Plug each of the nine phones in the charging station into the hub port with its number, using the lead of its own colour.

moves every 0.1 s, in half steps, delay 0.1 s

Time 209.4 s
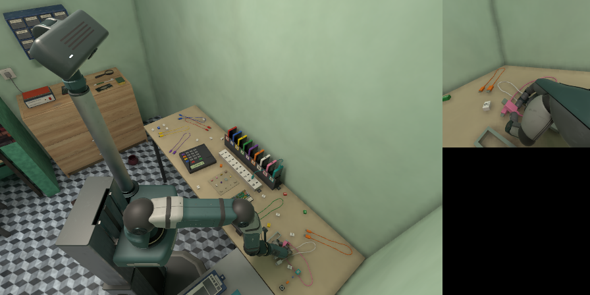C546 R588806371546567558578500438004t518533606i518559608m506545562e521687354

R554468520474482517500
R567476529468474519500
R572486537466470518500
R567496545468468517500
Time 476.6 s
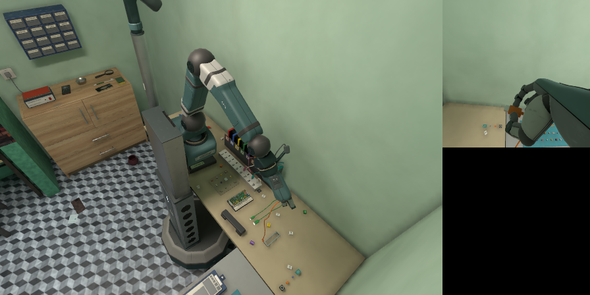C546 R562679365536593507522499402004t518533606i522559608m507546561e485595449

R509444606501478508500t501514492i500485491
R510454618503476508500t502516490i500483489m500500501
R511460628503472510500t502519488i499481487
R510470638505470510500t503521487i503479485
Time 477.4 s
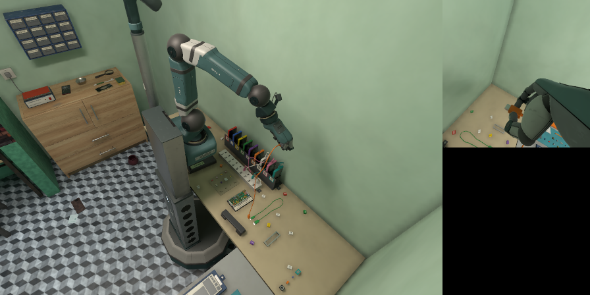C546 R563662417515596522559509420004t519533607i519559608m507545562e463592473

R507492640508462517500
R506496634506462517500
R505498626506464517500
R506498612504468516500t501520488
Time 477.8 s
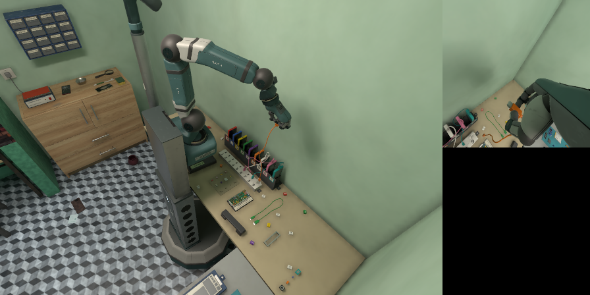C546 R563660445496596527577520440002t520535604i518559608m507545562e457593473

R506500598503472514500
R505500584503476512500
R503500570501480510500
R503500552501486506500
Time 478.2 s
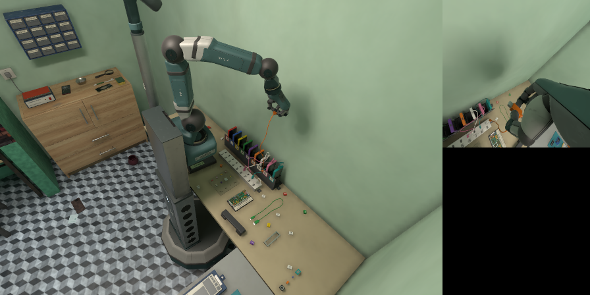C546 R563660463481595527585529456001t519535604i518559608m507545562e458593470

R504500536500490504500
R503500524500494504500t501518490i505478483
R500500516t500514493i504481487m500500499
R501500510500498500500t500510496i503485490m500501498
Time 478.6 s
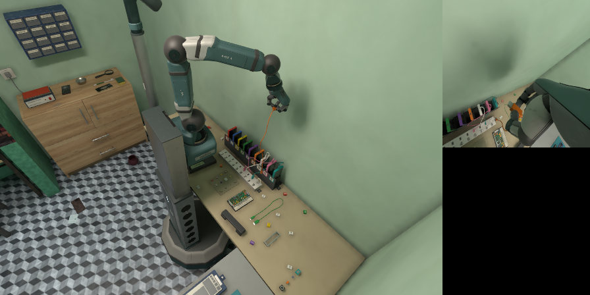C546 R563660469476594526587532462002t519535604i518559608m507545562e461592469

Rt499507498i502488492
Rm500500501
Rt500509496
hold
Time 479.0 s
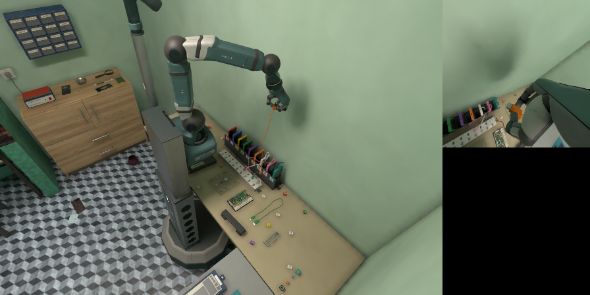C546 R563660470476594526587532463004t518533607i518558608m507546561e461592469

hold
hold
hold
hold
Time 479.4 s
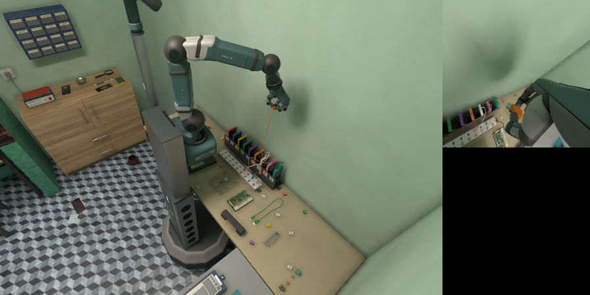C546 R563660470476594526587532463004t518533606i518558607m507545562e461592469

hold
hold
B497500500
B490500499
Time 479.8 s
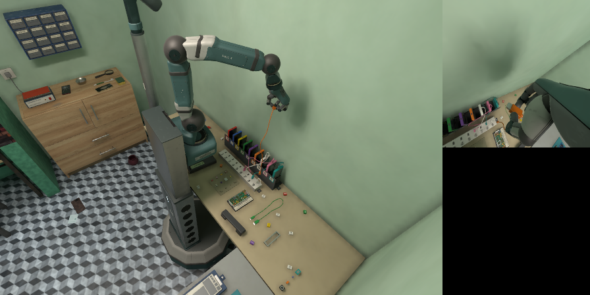C546 R563660470476594526587532463004t518533606i518558607m507545562e461592469

B479500497
R494498497 B468500495
B459500493
B452500492
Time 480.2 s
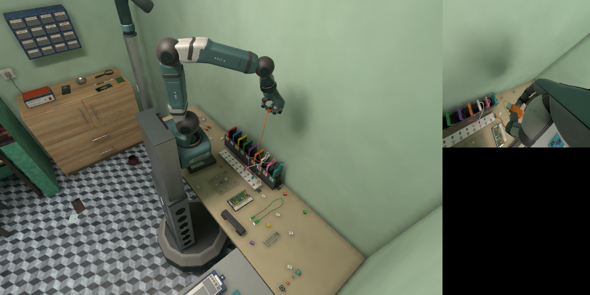C546 R554660463476594526587532462004t518533606i518558607m507545562e454592464

B445501491
B439501491
B435501492
B433500492
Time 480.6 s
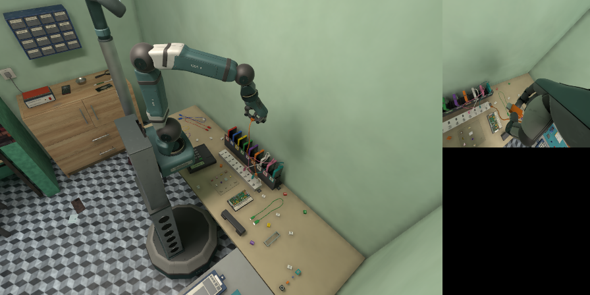C546 R530660445477594527586532460004t518533607i518558607m507545562e428592448

B432501491
B434501489
B437501491
B442500493
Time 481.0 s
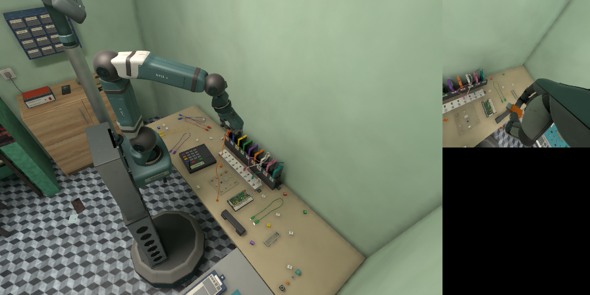C546 R508660429478594527584532457004t518533607i518558607m507545562e409592437

Rt501510494i502490494 B448500493
B455500493
B463500494
B473500496
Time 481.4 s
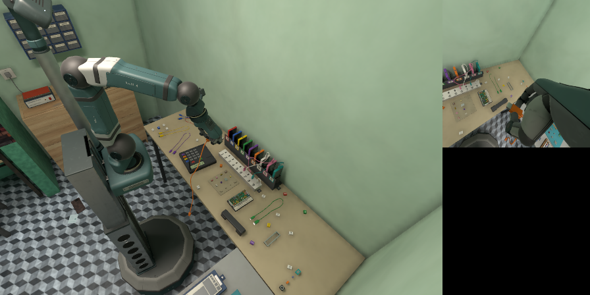C546 R489660416479594528584532456003t518533606i518558607m507545562e389592425

B483500497
hold
B499500504
B502500513
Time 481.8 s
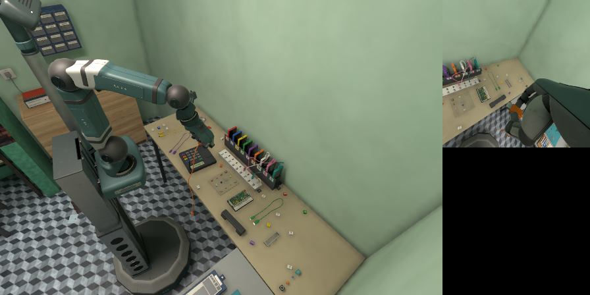C546 R483660413479594528583532455003t518533606i518558607m507545562e381592421

B502500523
B503500531
R500500500 B503500539
B504500547
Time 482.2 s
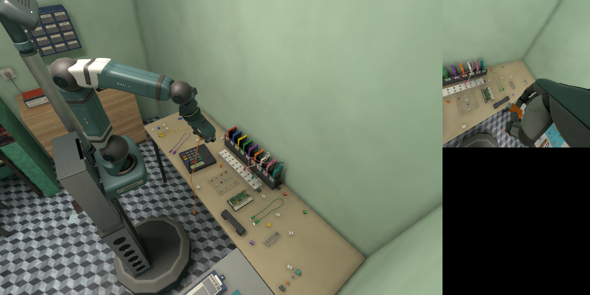C546 R484660421477594526586532461003t518533606i518558607m507545562e382592422

R500500502 B504500554
B505500561
B506501567
B506501571
